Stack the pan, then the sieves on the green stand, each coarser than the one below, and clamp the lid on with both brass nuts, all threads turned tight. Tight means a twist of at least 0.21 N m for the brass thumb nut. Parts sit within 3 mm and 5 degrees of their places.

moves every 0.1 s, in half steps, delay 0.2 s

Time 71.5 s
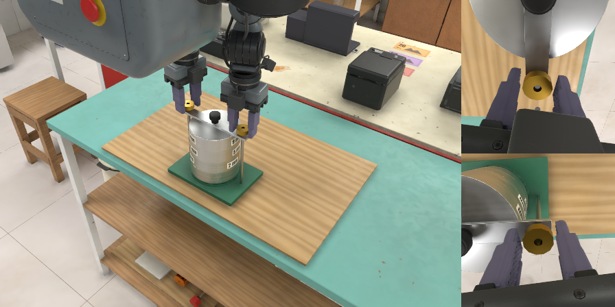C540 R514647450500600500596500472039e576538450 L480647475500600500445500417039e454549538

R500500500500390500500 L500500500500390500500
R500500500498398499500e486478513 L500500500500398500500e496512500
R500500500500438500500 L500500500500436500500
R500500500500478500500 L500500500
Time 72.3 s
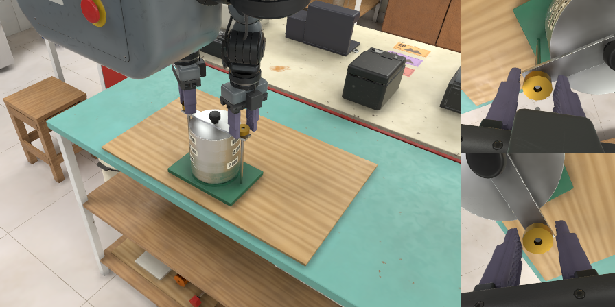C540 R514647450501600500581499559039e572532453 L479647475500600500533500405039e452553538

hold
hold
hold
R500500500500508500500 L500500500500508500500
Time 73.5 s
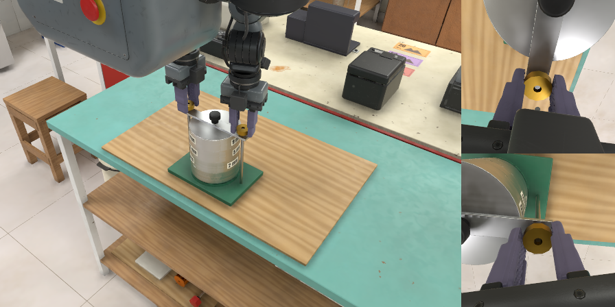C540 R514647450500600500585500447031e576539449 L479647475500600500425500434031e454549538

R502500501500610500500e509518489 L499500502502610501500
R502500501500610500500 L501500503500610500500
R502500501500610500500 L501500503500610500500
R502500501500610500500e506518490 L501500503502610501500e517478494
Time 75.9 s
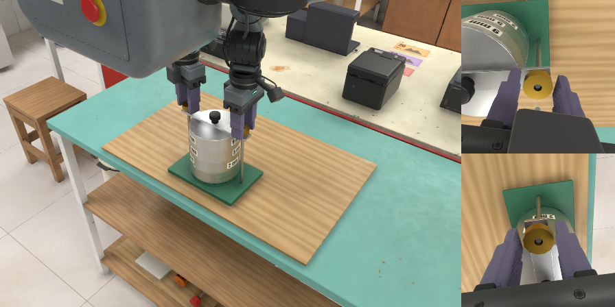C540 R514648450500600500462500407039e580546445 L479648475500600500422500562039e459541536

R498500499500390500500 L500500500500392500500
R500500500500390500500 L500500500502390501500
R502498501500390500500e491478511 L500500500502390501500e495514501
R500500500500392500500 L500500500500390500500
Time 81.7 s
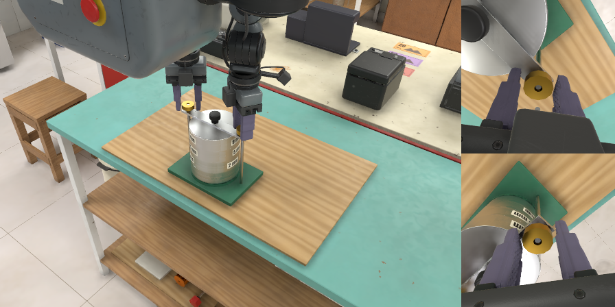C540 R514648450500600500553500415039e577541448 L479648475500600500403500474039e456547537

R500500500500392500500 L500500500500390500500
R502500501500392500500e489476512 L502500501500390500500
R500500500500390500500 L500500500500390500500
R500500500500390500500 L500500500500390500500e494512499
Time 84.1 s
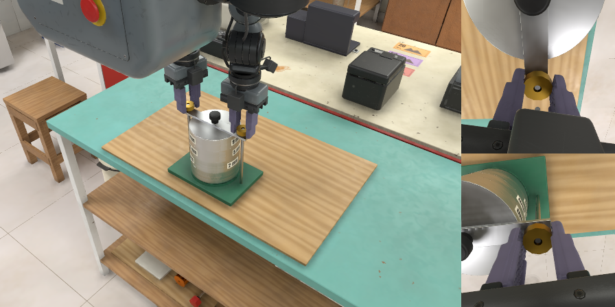C540 R514648450500600500572500431031e577541448 L479648475500600500413500451031e455548537

R502500501500610500500 L500500500500610500500
R502500501500610500500e508516491 L502500501500610500500e513480494
R500500500500610500500 L502500501500610500500
R500500500500610500500 L502500501500610500500e515478495
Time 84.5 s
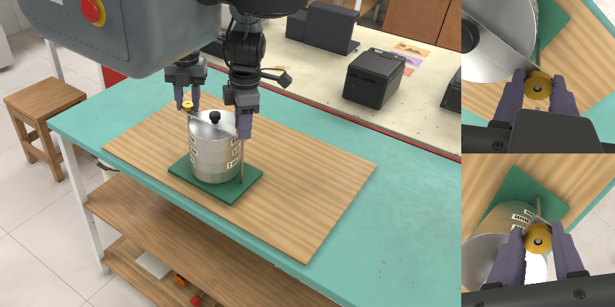C540 R514648450500600500497500400031e579545446 L479648475500600500405500532031e458544537

R500500500500610500500 L502500501500610500500
R500500500500610500500 L502500501500610500500
R500500500501610498500e504516493 L502500501500610500500e517480494
R500500500501608498500 L502500501500610500500
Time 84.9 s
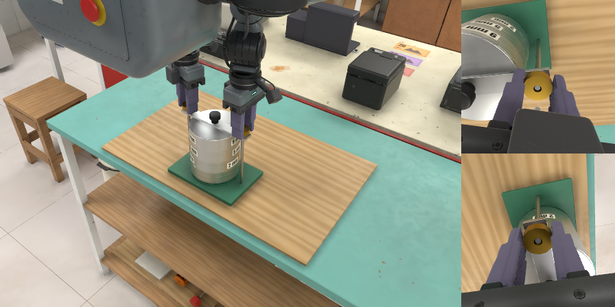C540 R514648450500600500424500435031e581549443 L479648475500600500460500591031e461540535

R500500500500602500510 L502500501500602500510
R500500500500564500508e501504498 L502500501500562500508
R500500500501522498500 L502500501500522500500
hold
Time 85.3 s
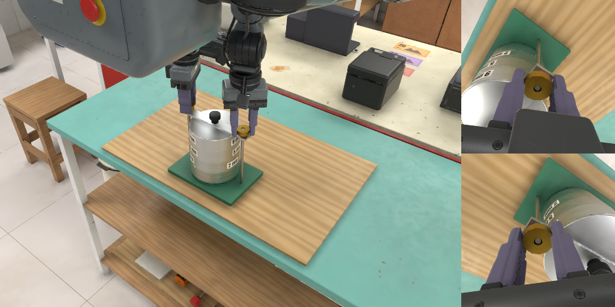C540 R514648450500600500400500498035e582552442 L479648475500600500526500596031e463536534

hold
hold
hold
hold
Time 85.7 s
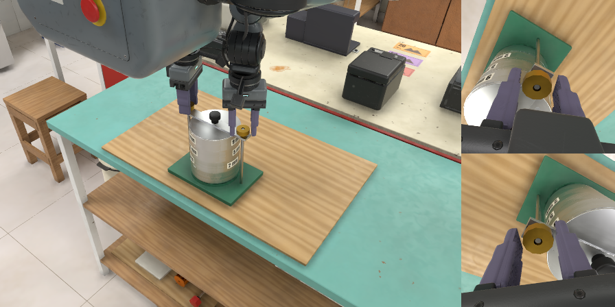C540 R514648450500600500400500499039e581552442 L480648475500600500528500596039e463536534

R500500500500454500500 L500500500500452500500e499502502
R500500500500408500500 L500500500500406500500
R500500500500392500500 L500500500500392500500
R500498500500390500500 L498500499500392500500
R500500500498390499500e493478512 L498500499500390500500e490520506
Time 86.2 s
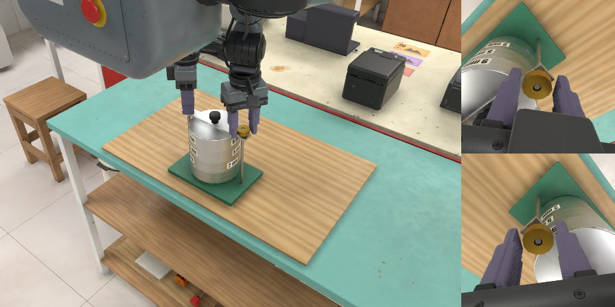C540 R514648450500600500415500447039e581550443 L480648475500600500473500596039e461539535

R502500501498390499500 L500500500500390500500
R501500503500390500500 L502500501500390500500
R501500498500390500500e495480509 L501500498500390500500e491516504
R498500499500390500500 L500500500502392501500
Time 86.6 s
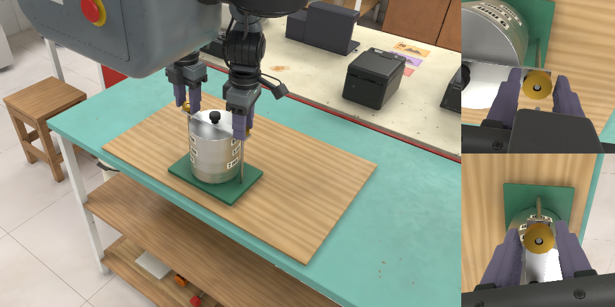C540 R514648450500600500482500402039e579546446 L480648475500600500411500545039e458543537

R500500500500390500500 L502500501500392500500
R500500500500390500500e493476512 L500502500500390500500
R500500500500392500500 L500500500500390500500
R502500501500392500500 L500500500500390500500e490516501
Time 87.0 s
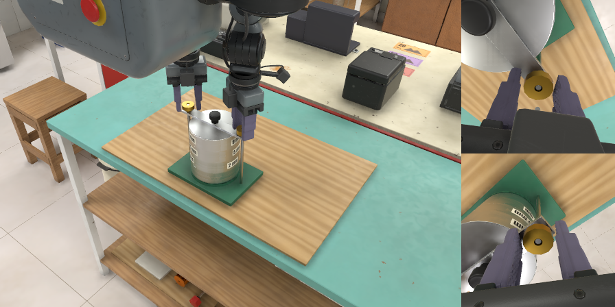C540 R514648450500600500561500421039e577541448 L480648475500600500407500464039e455547537

R500500500500390500500 L498500499500390500500
R500498500500390500500 L500500500500390500500
R500500500498390499500e486476513 L500500500500390500500e493514500
R500500500498390499500 L500500500500390500500
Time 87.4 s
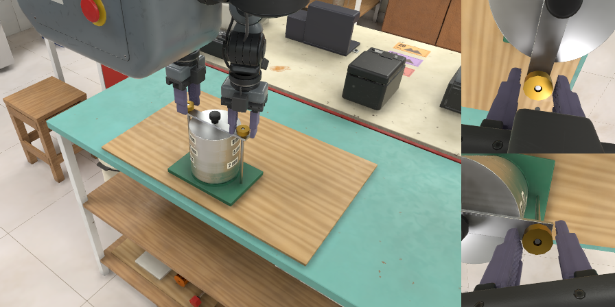C540 R514648450500600500600500492039e575537450 L479648475500600500464500407039e453551538

R499500502500398500500 L500500500500398500500
R500500500499438502500e492484507 L500500500500438500500
R500500500500478500500 L500500500500478500500
R500500500
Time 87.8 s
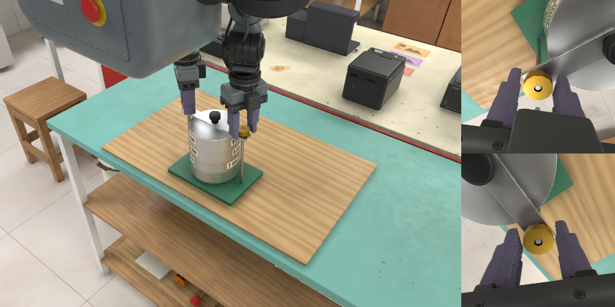C540 R514648450500600500582500557039e572533453 L480648475500600500531500405039e451554538

R501500498500500500461 L498500499500500500461
hold
R500500500
hold
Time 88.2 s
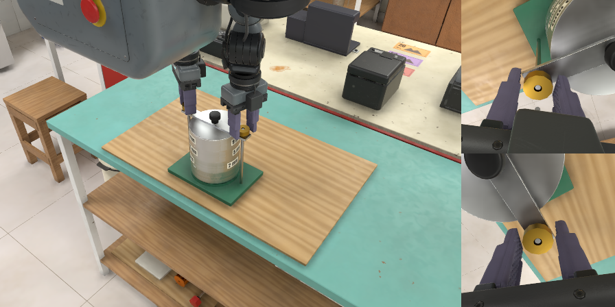C540 R514648450501600500581500558039e572532453 L479648475500600500533500406039e451554538

hold
hold
R499500502500508500500 L502500501500508500500
R499500502500546500500 L502500501500546500500
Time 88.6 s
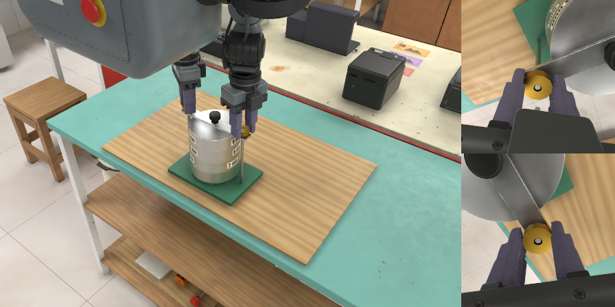C540 R514648450500600500581500558031e572532453 L479648475500600500533500405030e451554538

R499500502500588500500 L502500501500588500500e513480498
R499500502502606501500 L502500501500606500500
R499500502502610501500 L502500501500610500500
R499500502500610500500e515520490 L502500501500610500500
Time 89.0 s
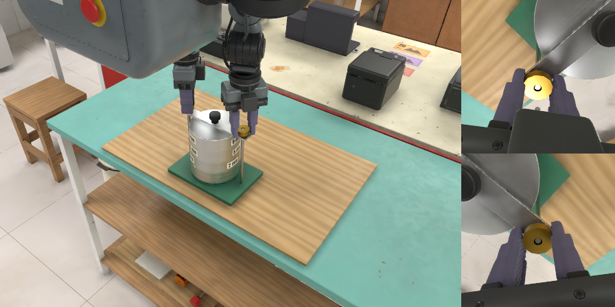C540 R514648450500600500600500507031e575536451 L479648475500600500478500402030e453551538

R502500501500610500500 L500500500500610500500
R502500501500610500500 L500500500500610500500e513480498
R502500501500610500500 L500500500500610500500
R502500501500610500500e507520488 L500500500500610500500
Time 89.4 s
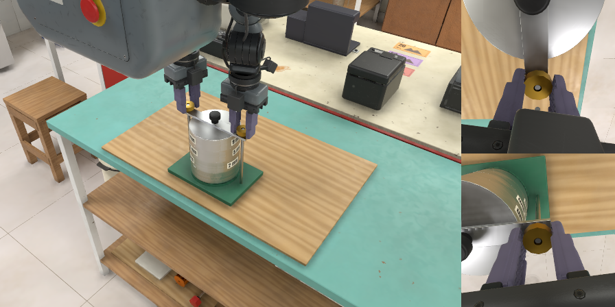C540 R514648450500600500572500431031e577541448 L479648475500600500413500451030e455548538

R502500501500610500500 L500500500500610500500
R502500501500610500500e508516491 L500500500500610500500e516478493
R502500501500610500500 L500500500500610500500
R502500501500610500500 L500500500500610500500
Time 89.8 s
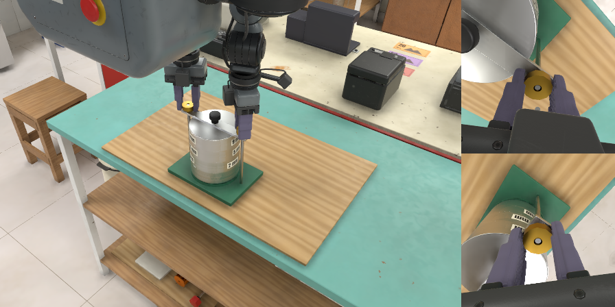C540 R514648450500600500497500400031e579545446 L479648475500600500405500531030e458544537

R502500501501610498500 L500500500500610500500
R502500501501610498500e504514493 L500500500500610500500e518478492
R502500501500610500500 L500500500500610500500
R500500500500610500500 L500500500500610500500
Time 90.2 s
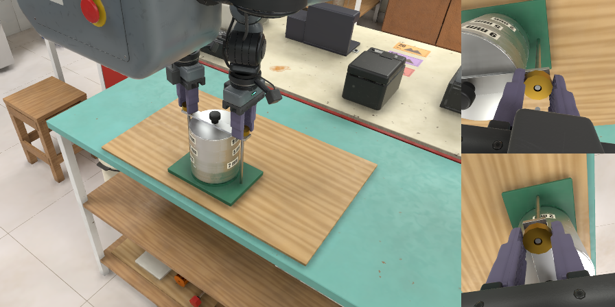C540 R514648450500600500424500435031e581549443 L479648475500600500460500591030e461540535

R500500500501602498510e503514495 L500500500500602500510
R500500500501562498508 L500500500500564500509
R500500500500522500500
hold
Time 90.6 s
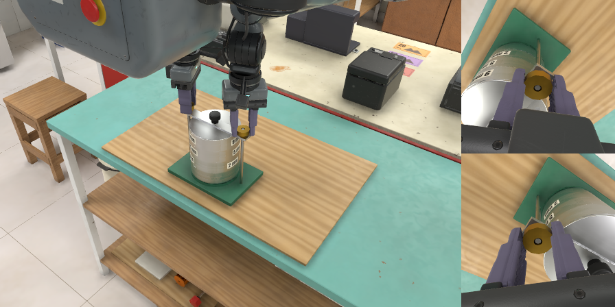C540 R514648450500600500400500497031e581552442 L479648475500600500527500596030e463536534

hold
hold
R500500500500492500500 L500500500500492500500
R500500500500454500500 L500500500500454500500e497504505
